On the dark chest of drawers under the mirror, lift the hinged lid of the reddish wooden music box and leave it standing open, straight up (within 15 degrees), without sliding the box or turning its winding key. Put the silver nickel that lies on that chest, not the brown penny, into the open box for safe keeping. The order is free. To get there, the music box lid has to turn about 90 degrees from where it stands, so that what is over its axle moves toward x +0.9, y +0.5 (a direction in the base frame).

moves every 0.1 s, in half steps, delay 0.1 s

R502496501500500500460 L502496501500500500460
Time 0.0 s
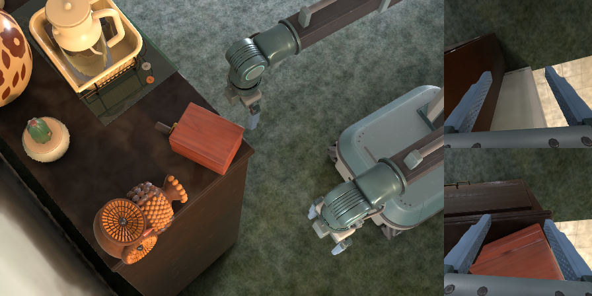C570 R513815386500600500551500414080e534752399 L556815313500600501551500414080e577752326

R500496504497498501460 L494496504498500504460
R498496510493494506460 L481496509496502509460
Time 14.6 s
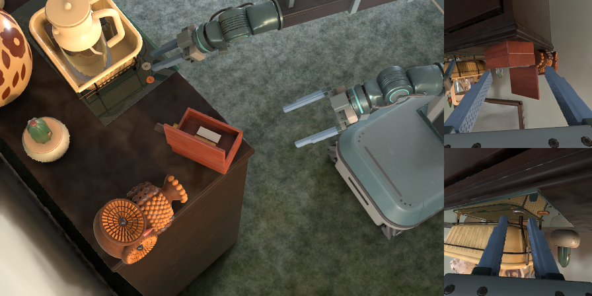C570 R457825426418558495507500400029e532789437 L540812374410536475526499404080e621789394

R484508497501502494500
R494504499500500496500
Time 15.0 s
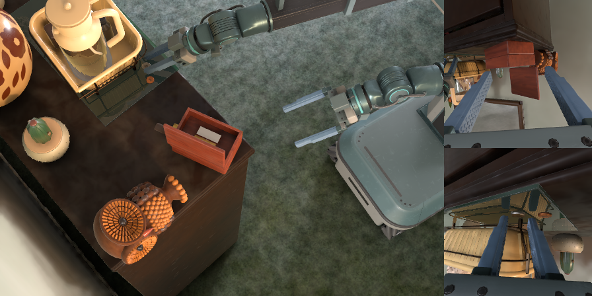C570 R453827425421561495506500400029e527789436 L540812374410536475526499404080e621789394

hold
hold
R499498502
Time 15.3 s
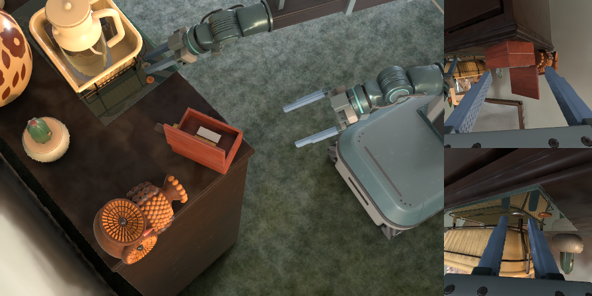C570 R453827425421561495506500400029e527789436 L540812374410536475526499404080e621789394

R497500501501500498500
hold
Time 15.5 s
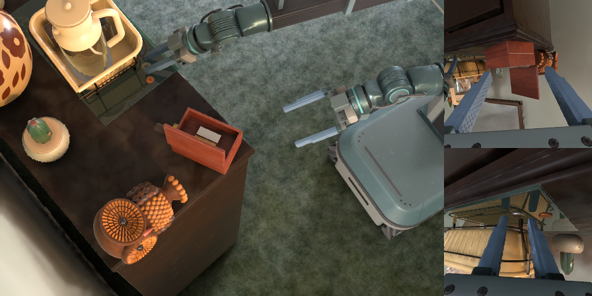C570 R453827425421561495506500400029e526789436 L540812374410536475526499404080e621789394

R500500500501500498500
R502500501
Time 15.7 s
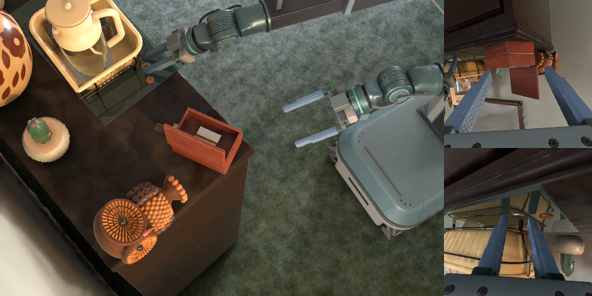C570 R452828425421562495506500400029e526789436 L540812374410536475526499404080e621789394

R502500501499500497500
R502502501499500497500
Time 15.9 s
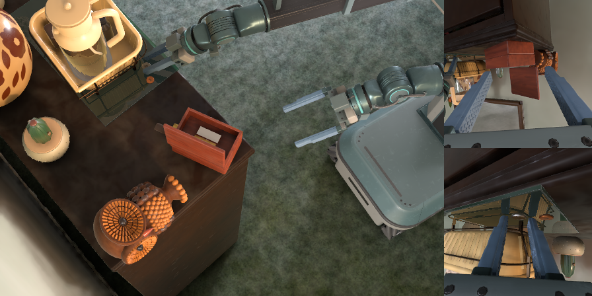C570 R452828425422562495506500400029e525789436 L540812374410536475526499404080e621789394

R502496501500500500500
hold
